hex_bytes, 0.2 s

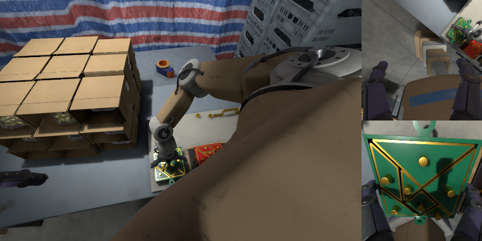R -56 729 228, -1 100 0, 98 1 19, 126, tips 0 -86 139, 0 85 140. L -264 227 -7, 0 100 0, 67 0 74, 126, tips 0 75 146, 0 -74 147. Base. Head -48 56. Camera 780, 0 83 56, 100 0 0

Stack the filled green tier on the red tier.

8008008008008008000008008F585880065C878800800800800800800000800800800800800800800800800800800
